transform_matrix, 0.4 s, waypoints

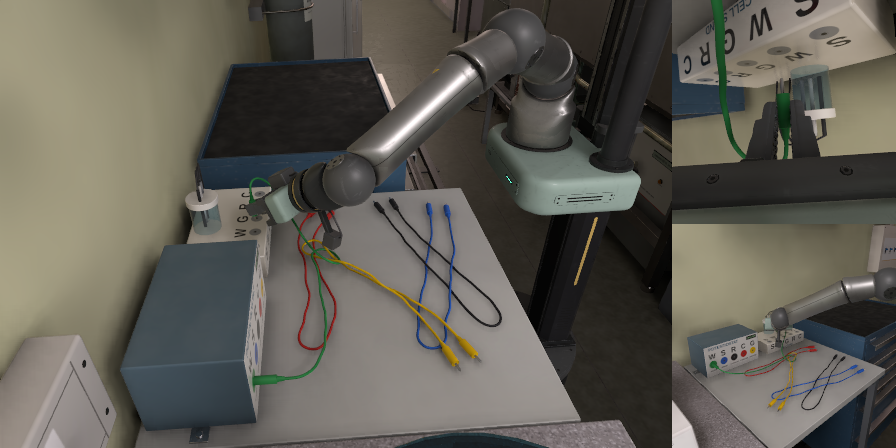R 693 339 110, 69 -53 -49, 61 79 2, 10. Camera 589 1093 587, -4 -82 -57, -100 7 -3
matrix: -0.378 0.612 0.695 0.693 0.313 0.791 -0.526 0.339 -0.871 0.019 -0.490 0.110; gripper: 0.010

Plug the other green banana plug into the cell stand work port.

matrix: -0.374 0.594 0.712 0.694 0.282 0.805 -0.523 0.337 -0.883 0.005 -0.469 0.105; gripper: 0.000
